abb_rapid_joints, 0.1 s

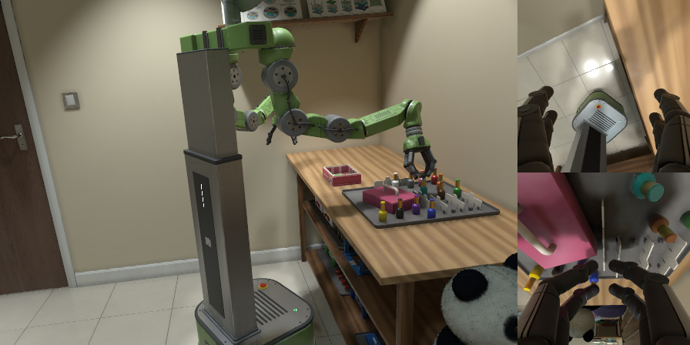R joints 23 12 51 40 22 -132 47, 495 -491 122, -21 -38 -90, 88 -47 0, 13, tips 18 -14 147, 18 14 146, -18 14 146, -18 -14 146. L joints 20 -14 75 53 118 150 -134, 474 342 147, 0 0 -100, 62 -79 0, 126, tips 18 74 147, 18 -74 147, -18 -74 147, -18 74 147. Torso joints 686. Base. Camera -770 -1344 581, 52 81 -27, 83 -56 -8
T_ROB_R: MoveAbsJ [22.9,11.9,51.3,40.3,21.8,-132.1,47.2], vmax, fine, tool0;
T_ROB_R: g_MoveTo 12.7;
T_ROB_R: Set_thumb [18.4,-14.2,146.5];
T_ROB_R: Set_index [18.4,14.5,146.2];
T_ROB_R: Set_middle [-18.4,14.3,146.4];
T_ROB_R: Set_ring [-18.4,-14.2,146.2];
T_ROB_L: MoveAbsJ [20.3,-14.4,75.4,52.8,118.0,150.3,-134.0], vmax, fine, tool0;
T_ROB_L: g_MoveTo 126.1;
T_ROB_L: Set_thumb [18.4,74.0,146.6];
T_ROB_L: Set_index [18.4,-74.1,146.5];
T_ROB_L: Set_middle [-18.4,-74.1,146.5];
T_ROB_L: Set_ring [-18.4,74.1,146.5];
Set_torso [685.6];
Set_base [0.0,0.0,0.0];

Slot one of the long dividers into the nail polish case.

T_ROB_R: MoveAbsJ [22.9,11.9,50.7,40.4,21.3,-131.2,46.7], vmax, fine, tool0;
T_ROB_R: g_MoveTo 13.0;
T_ROB_R: Set_thumb [18.4,-14.3,146.5];
T_ROB_R: Set_index [18.4,14.7,146.3];
T_ROB_R: Set_middle [-18.4,14.6,146.5];
T_ROB_R: Set_ring [-18.4,-14.5,146.3];
T_ROB_L: MoveAbsJ [20.3,-14.3,75.3,52.8,118.0,150.3,-134.0], vmax, fine, tool0;
Set_base [0.0,0.1,0.0];
